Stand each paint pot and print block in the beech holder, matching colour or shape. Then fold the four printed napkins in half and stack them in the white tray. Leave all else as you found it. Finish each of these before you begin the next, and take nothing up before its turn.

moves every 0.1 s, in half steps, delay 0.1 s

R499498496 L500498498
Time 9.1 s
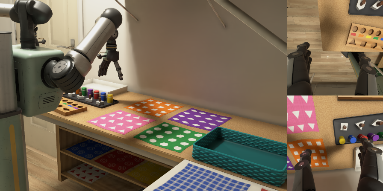C516 R457603700501600500423501563126t500425645i523574647m500574647r477574647e465522624 L342592722501600500577499437126t500576645i523426647m500426647r477426647e282515675

R506500483
R515502465
R526506442
R533508422
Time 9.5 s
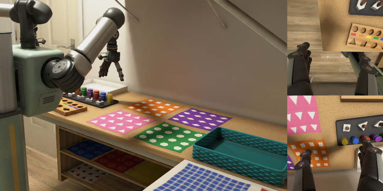C516 R459604695501600500423501563126t500425645i523574647m500574647r477574647e468521621 L342593723501600500577499437126t500576645i523426647m500426647r477426647e282515675

R538510412
R537510410e554496426
R537510410e547496422
R537508410
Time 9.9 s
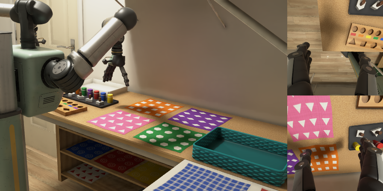C516 R468607676501600500423500563126t500425645i523574647m500574647r477574647e481520605 L342592722501600500577499437126t500576645i523426647m500426647r477426647e282515675

R538510412
R540510411 L501498496
R539510409
R538510412e526512417
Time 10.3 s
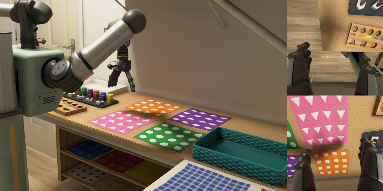C516 R476609657501600500423500563126t500425645i523574647m500574647r477574647e491522587 L342592722501600500577499437126t500576645i523426647m500426647r477426647e282515675

R538510412e520512416
R537510410e520518416
R537510410e518526415
R538510412e514530415
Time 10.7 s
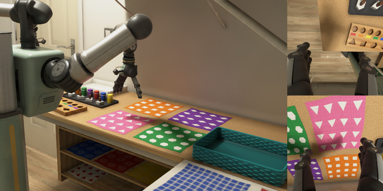C516 R485611638500600500423500563126t500425645i523574647m500574647r477574647e497525568 L342592722501600500577499437126t500576645i523426647m500426647r477426647e282515675

R538510412e510536416
R538510412e508540418
R534510416498502500500e503540423
R532508425e490522431
